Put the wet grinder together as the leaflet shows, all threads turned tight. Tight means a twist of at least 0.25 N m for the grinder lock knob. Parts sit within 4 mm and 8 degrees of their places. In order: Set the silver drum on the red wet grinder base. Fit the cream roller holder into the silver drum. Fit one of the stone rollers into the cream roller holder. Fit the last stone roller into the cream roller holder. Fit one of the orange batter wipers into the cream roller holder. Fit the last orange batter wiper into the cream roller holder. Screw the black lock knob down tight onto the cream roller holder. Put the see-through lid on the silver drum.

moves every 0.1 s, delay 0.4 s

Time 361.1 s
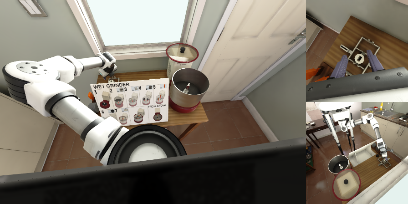C558 R414642397460585534565500576052e424552297 E494558

hold
hold
hold
R501508499e494509499
R502516498e489518498
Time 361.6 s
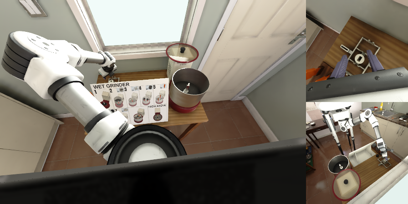C558 R413641397460585534564500577052e434539303 E494558

R502524498e487524498
R502526499e488527499
R501524500e488527497
R501520500e489526496
R500515500e492520497
R500512500e495515498
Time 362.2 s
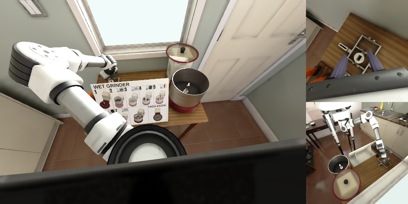C558 R414647396460585533564501577052e430546302 E494558

R500506500
hold
hold
R500500500500500499460
R500500500500500499460
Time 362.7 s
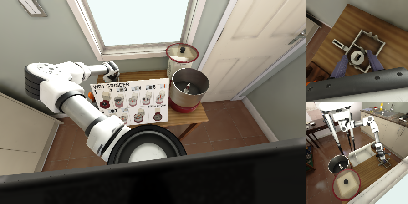C558 R414657396460585533564500577052e426558302 E494558

R500500500500500500460
hold
R500500500500500500460
hold
R500499500
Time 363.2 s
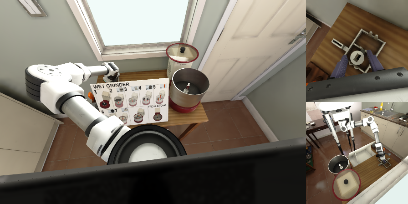C558 R414658396460585533564500577052e425558301 E494558

R500492500e496501495
R500482500e493500490
R500471500e495491489
R500466500
R500470500
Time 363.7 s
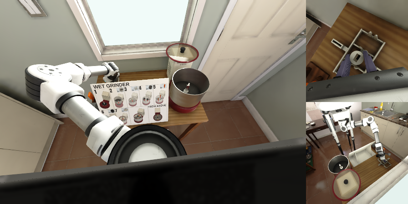C558 R414657396460585533564500577033e425558301 E494558

R500479500
R500489500
hold
hold
hold
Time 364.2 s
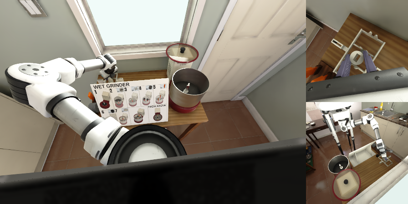C558 R414643396460585533564500577033e423553297 E494558

R509495499e499500498
R519489497e497501495
R531481495e500494497
R539477494e502492499
R545474494e502493499
R546473493e504493502
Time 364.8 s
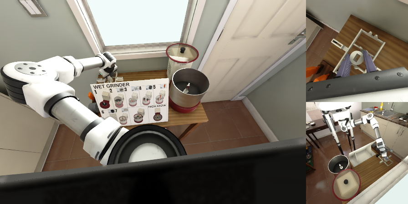C558 R416641396460585533564500577033e424552296 E494558

R546472493e504497505
R547472493500501500500e505496506
R548474494500505500500e505499507
R547473494500509500500e504501506
R545475494499513500500e503497503
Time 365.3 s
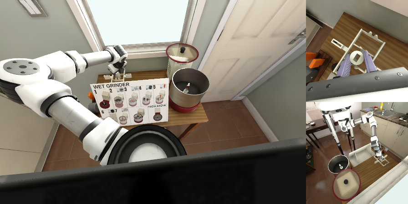C558 R436629393460585534564500577033e424548295 E494558

R543476495500516500500e501500502
R542477496500518500500e499507503
R541478496500519500500
R540478496500519500500
R540478495500518500500
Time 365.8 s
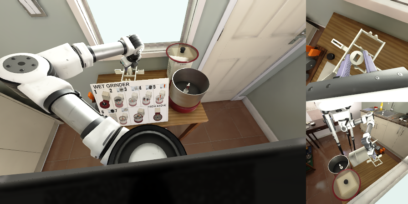C558 R461615389464585538573500569033e426547297 E494558

R541479495500518500500
R541479495500518500500
R541479495500518500500
R541479494500518500500
R541480492500518499500
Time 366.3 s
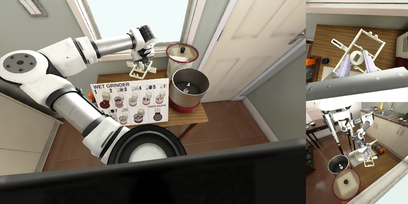C558 R483603387478585547591501541033e428547299 E494558

R541481491500519499500e506514515
R541484489500518500500e506517517
R541487486500518500500
R542489482500518500500
R542492480500518500500
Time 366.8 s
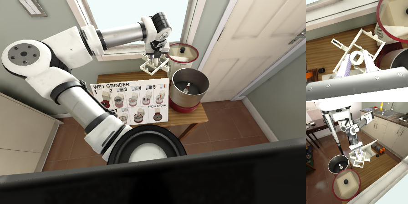C558 R505592383495585552600501508033e432543303 E494558

R541496479500518500500
R540498479500519500500
R539502477500519499500
R537506477500518499500
R534514479500516500500
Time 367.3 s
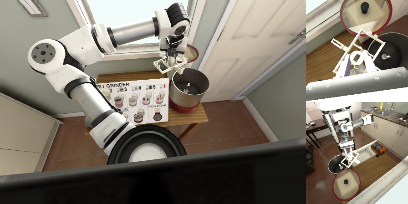C558 R527585375512586550597501475033e437547311 E494558

R532521481499513500500
R526526488499509500500
R520528496500505500500
R514525501
R509519502
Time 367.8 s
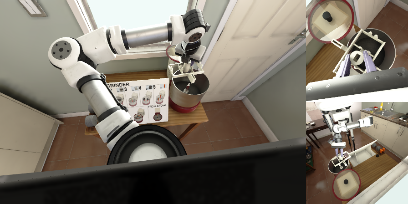C558 R548588364528586543583501444033e443550318 E494558

R504510502
hold
hold
hold
hold
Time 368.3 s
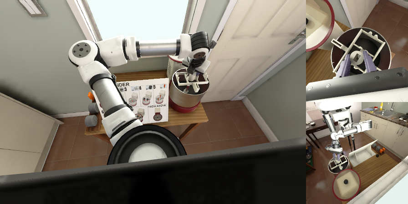C558 R558601361532586540578501437033e449555324 E494558

R500507500
R500515501500500499500
R500519501
R500518501
R500516500
R500514499
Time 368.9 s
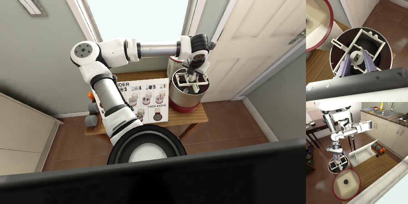C558 R558603362532586540578501437033e450556325 E494558

R500513499
R500513500
R500515500
R500518500
R500521499
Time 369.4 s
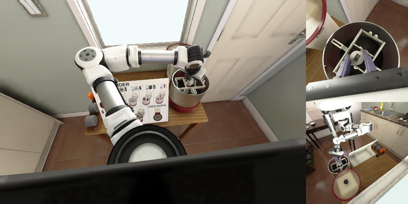C558 R558612362532586540578500437033e449561326 E494558

R499523499
R499520500499500500500
R500515500
R500511500
R500508500
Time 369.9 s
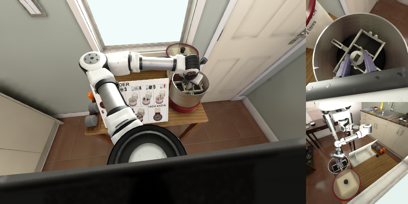C558 R558622362532586540578500437033e449565326 E494558

hold
hold
hold
R500500500500500500517
hold
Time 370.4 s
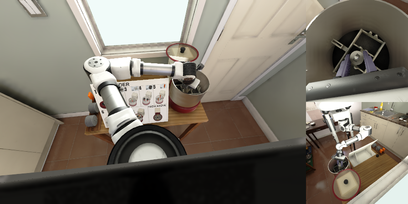C558 R558630362532586540578500437033e450570327 E494558

hold
hold
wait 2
R500495500
R500486500
R500474499
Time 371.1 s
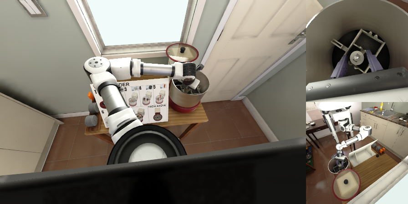C558 R558630362532586540578500437050e450570327 E494558

R500463500
R494459499
R485460497
R474464495500499500500
R463469493499497501500
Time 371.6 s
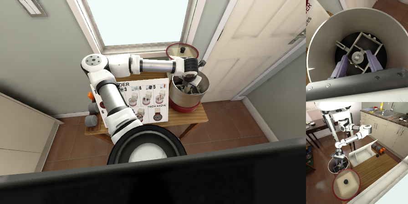C558 R558622362532586540578500437050e449567327 E494558

R456473491498495501503
R453477489497493501500
R452481487497491501504
R451485485497490501500
R450490482496490501506
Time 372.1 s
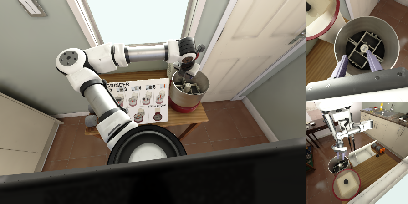C558 R545603359531586540580500440050e441557318 E494558

R450495480496491501500
R450500478496491501507
R450504478497490501500
R450508478497490502500
R451510479496491502500
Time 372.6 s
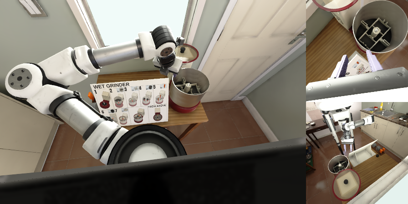C558 R519594351523589540589498454052e424554297 E494558

R451513480496491501503e487520450
R451515482496490501500
R451517483497490501500
R452518484497491501500
R452519484496491501503
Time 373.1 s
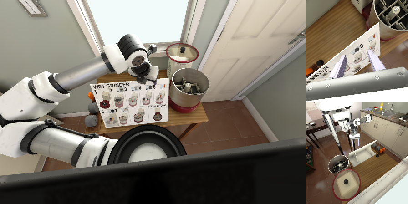C558 R493597340515592537595497469060e411560270 E494558

R451519485496491502500
R451519485497491502500
R452519485497491501500
R452519485497490501504
R451519485497490501500
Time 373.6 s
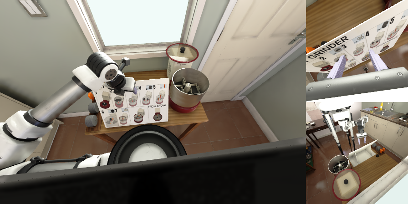C558 R467607331507594533599497487063e409571243 E494558

R452519485497491502500
R452519485497493502500
R452520486498494501500
R452520487
R454520488499498501500
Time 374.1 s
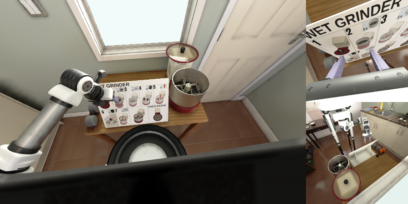C558 R440617322500596529600499504067e413578222 E494558

R457520489e507513488
R462520493e505521495
R467520496e504522498
R474519498
R481516499
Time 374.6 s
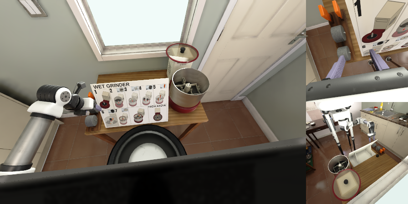C558 R415628315497597526599500511067e418584211 E494558

R488511500
hold
hold
hold
R500500500
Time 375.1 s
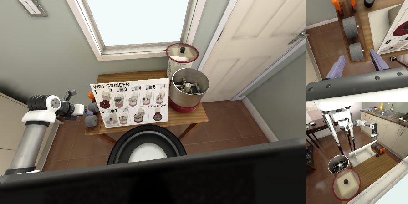C558 R401638313497597526599500511067e420592210 E494558

hold
Re499489497
Re497475498
Re497466496
Re498468498
Re498468500
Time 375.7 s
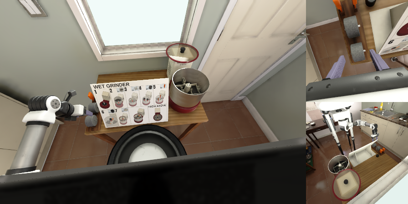C558 R400638313497597526599501511067e420592210 E494558

R500506499e499479500
R499516498e499497498
R499522498501499499500
R499527498
R499524499
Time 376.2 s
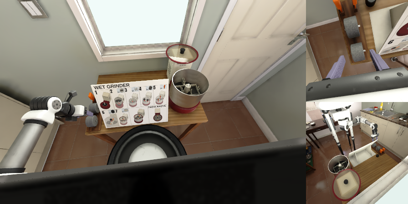C558 R400639313496597526599501511067e419578209 E494558

R500518500
R501511500
hold
hold
R500500500500500500460
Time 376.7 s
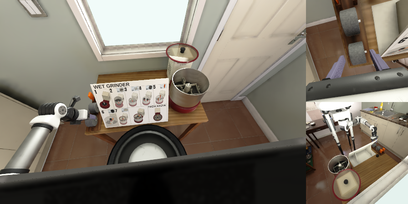C558 R400650312497596526599500512067e419580209 E494558

R500500500500500500460
R500500500500500500460
hold
R500500500500500500460
R500500500500500500460
R500500500500500500490
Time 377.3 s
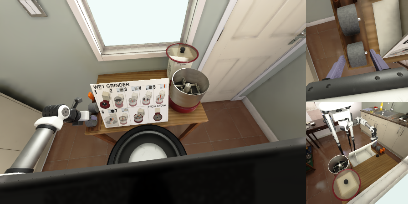C558 R400652312497596526599500512067e419581209 E494558

R500493500500500501490
R500482500500500501490
R499468500
R499457499500500500500
R500459500e501454503
R501469500e502451505
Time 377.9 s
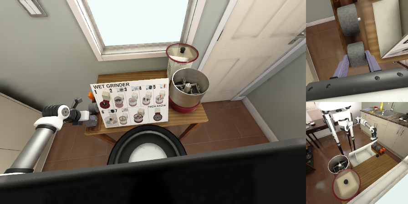C558 R400652312497596526599500512044e419581209 E494558

R500481500500500500500e503468502
Re502488500
hold
hold
R501497500
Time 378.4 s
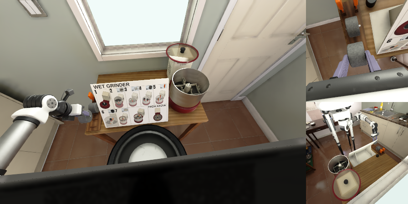C558 R400634312496597526599500512044e419564209 E494558

R503489501
R506478503
R511466506
R515458508500501500500
R520455509
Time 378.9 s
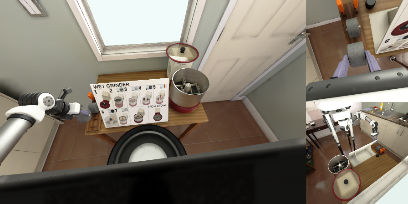C558 R400632312497597526599500512044e420561209 E494558

R526458510
R535464511
R543470511e500489508
R548475511e495499512
R549479511
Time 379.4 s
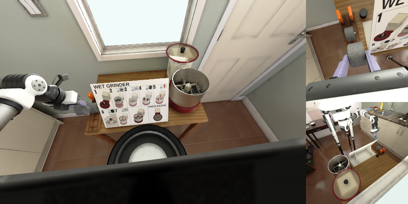C558 R408612316497597526599500511044e421551211 E494558

R550483511e494495519
R552485510e492498524
R553488509e493495528
R553490509e490499533
R554493508e490500538
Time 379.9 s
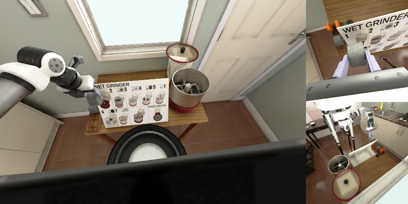C558 R432599322497597526599500511044e421545216 E494558

R554496507500501500500e490502545
R554497506e494497549
R554497507e497497555
R554497507e500500562
R554497507e504501566
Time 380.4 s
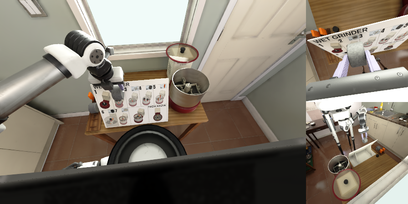C558 R461594327497596526599500511044e416543232 E494558

R554497506e511502570
R554497506e518502572
R554497508e526498569
R554497509e533497567
R554498511500500500500e538497563
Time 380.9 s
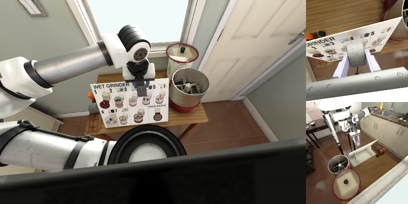C558 R490593331497596526599501511044e415543263 E494558

R553498513e543495556
R552497516e545502553
R552496518e547502547
R551497521e548497538
R550498523
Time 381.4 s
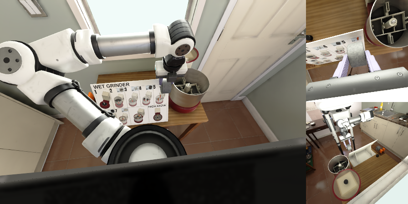C558 R519592336497597526599501511044e430542299 E494558

R548497525
R548497527e547511529
R547498528e549518528
R545502527e546511520
R537510523
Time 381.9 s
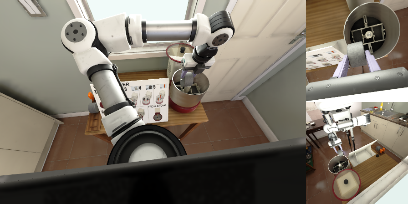C558 R546592347496597526599501511044e455541322 E494558

R527519517
R514528511
R505533506
R499535503
R499534502
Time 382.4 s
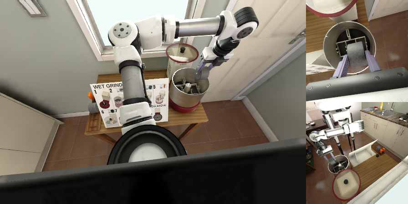C558 R569595360496597526599501511044e479546334 E494558

R499528502
R499520501
R499509500
R499502499
hold
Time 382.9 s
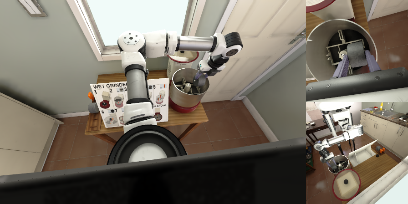C558 R571613363497596526599500511044e483554337 E494558

hold
R500506499
R501514499
R501520499
R501521499
R500518499
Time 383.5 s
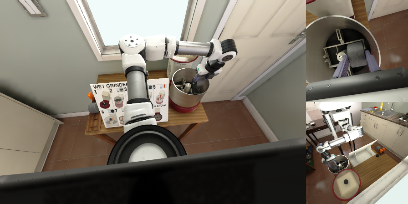C558 R571617363497596526599500511044e483556338 E494558

R500512500
R499509500
R499507500
R500504499
hold
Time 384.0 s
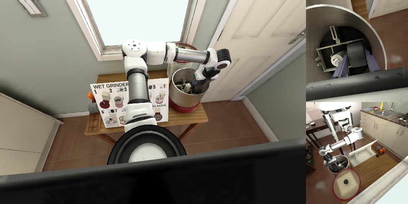C558 R571628363497596526599500511044e483561339 E494558

hold
R500499500
hold
hold
hold
